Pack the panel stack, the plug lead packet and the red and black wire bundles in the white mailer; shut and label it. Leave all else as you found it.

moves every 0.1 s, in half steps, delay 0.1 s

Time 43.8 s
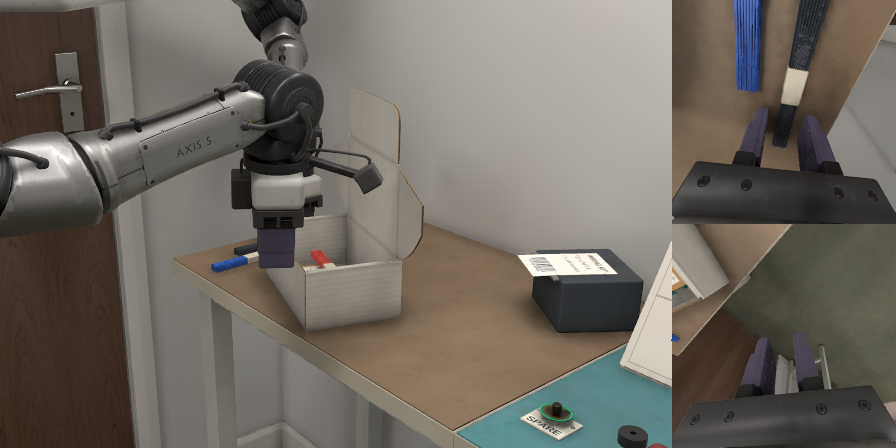C519 R486581457496599512513512402022e423545402 L484617577500600500438500579035e472526644

hold
L502500500500498500477
hold
L500500500
hold
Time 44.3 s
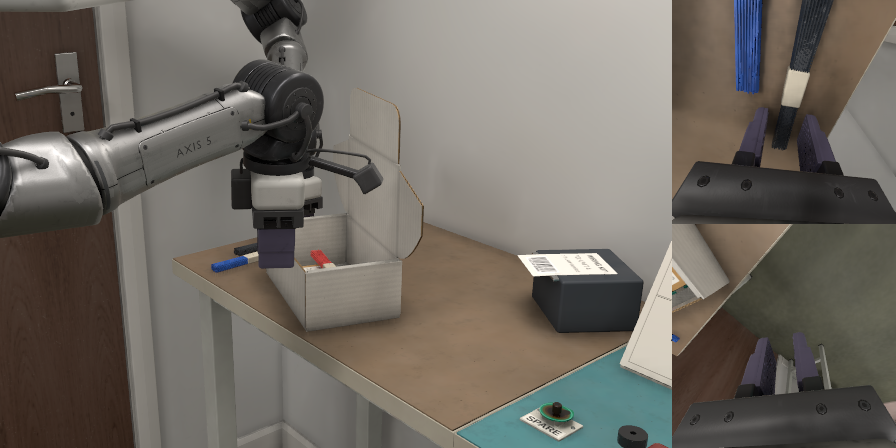C519 R486581457496599512513512402022e423545402 L484618577500600500437500578035e472527644

hold
hold
hold
hold
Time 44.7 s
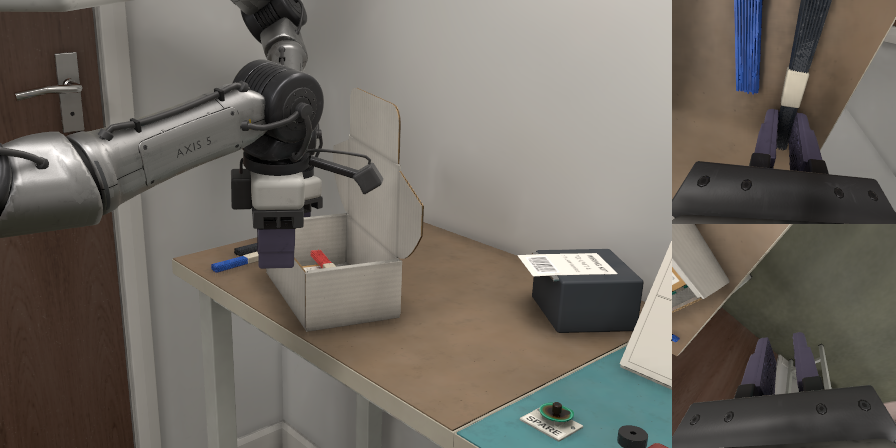C519 R486581457496599512513512402022e423545402 L484617577500600500437500578016e472527644

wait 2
R511496509502490500500 L500478500
R521490517502480498500 L500452498
R529488522504470496500 L497428490500492500500
R527488522504464496500 L493420478500480500500
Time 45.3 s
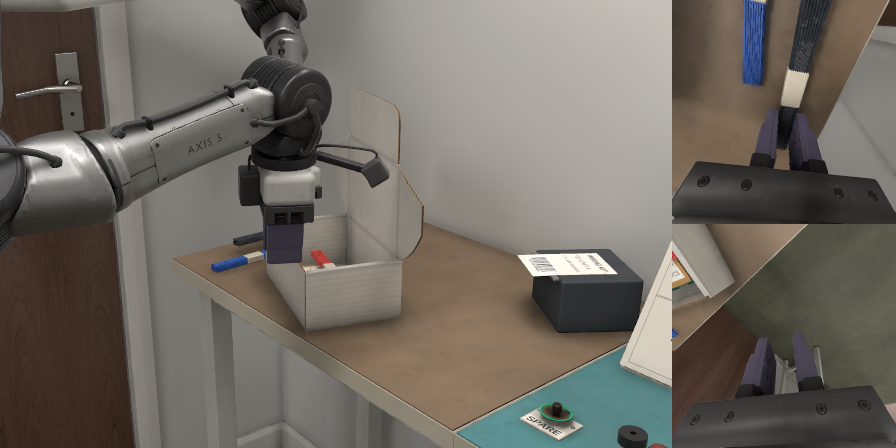C519 R488579459496599512522513403022e426545403 L484611576500600500437500578016e472525645

R525488519504460496500 L486428463500470500500
R523488517504460496500 L485446455502466500500
R525488519506460496500 L487462451500464502500
R525488521506460496500 L491470450500462500500
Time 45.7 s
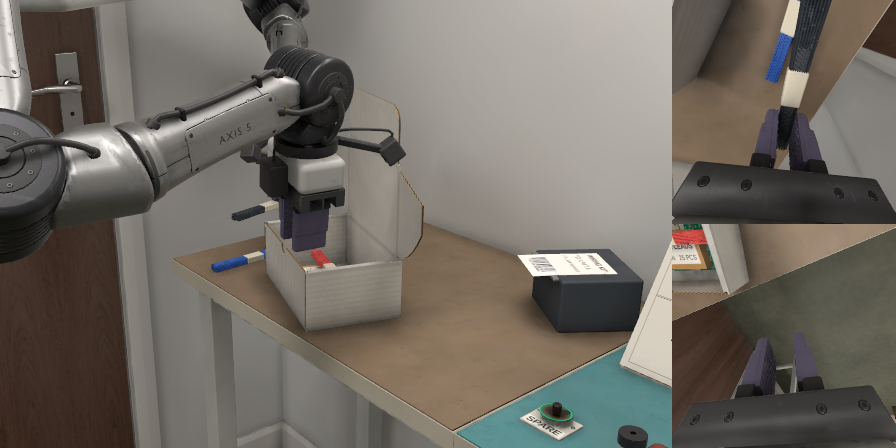C519 R494577463495599514548515414022e434544404 L482598569500600501422500563016e473523646

R529486522506460494500 L493476452500462500500
R530486524506460494500 L497480450500462500500
R531486522506460494500 L499484448500464500500
R533486524506460496500 L503486448500464500500
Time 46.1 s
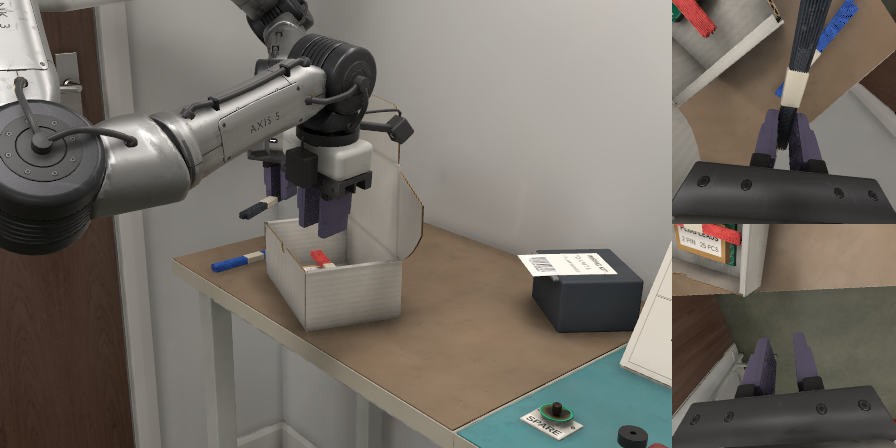C519 R499574468495598516572515432022e441543406 L480593559500600501408500539016e476529639

R533486522506460496500 L505490450500464500500
R531488520506462494500 L507490449500462500500
R527488520508462494500 L509492447500462500500
R525488519508460494500 L513494445500462500500
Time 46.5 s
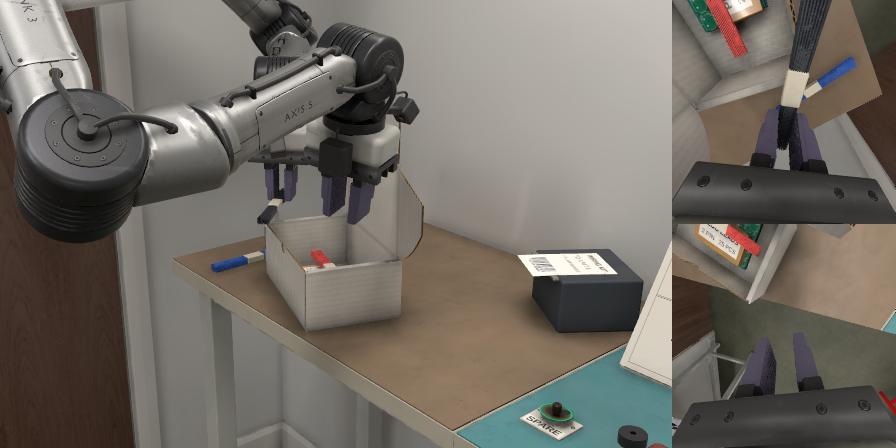C519 R506572472493598519588515455022e449541409 L481590548500600501401500513016e478536630

R527490518506460492500 L517496445500464500500e513524447
R529490522506460492500 L521500443500464498500e513524445
R532490526506462492500 L524502438498464498500e510524439
R536488528508462492500 L526506438498464500500
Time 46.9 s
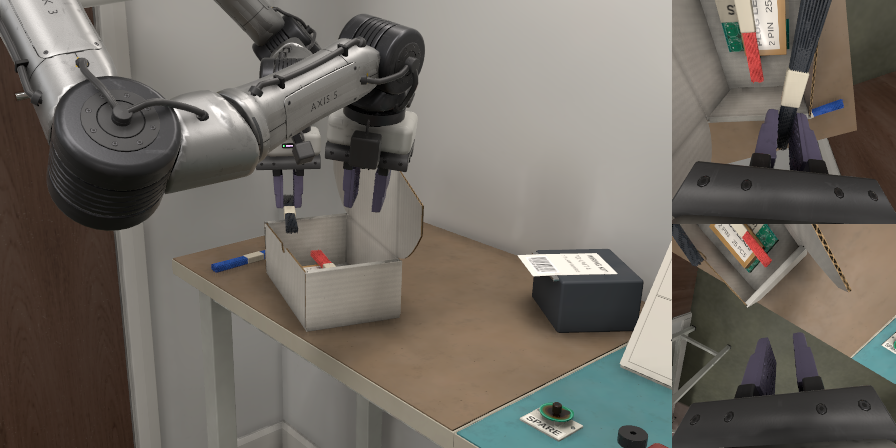C519 R512569477492597521598511484022e456539411 L485590536500600501401500487016e480541619

R538488532508460492500 L523510447500470500500
R540488536506460492500 L518514463500480500500
R542488540506462492500 L511508481500490498500
R545490541506464492500
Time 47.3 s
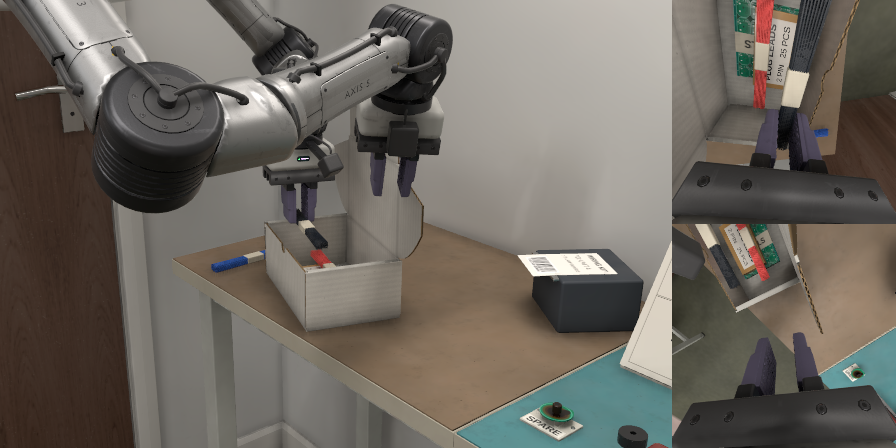C519 R520567483492597523599505512022e464537416 L489592526499600500405500469016e481546608

R538494536506468492500 L500500500
R528500526504476494500
R513502515
hold
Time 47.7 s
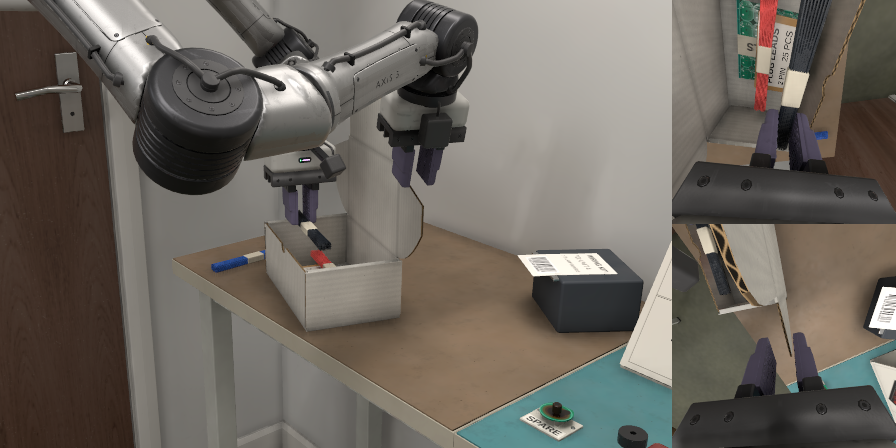C519 R527566490491597525595500532022e472534423 L489592526500600500405500468016e481546607

R500500500500500500500
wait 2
L502526502500498502500
L502552502
L500568502
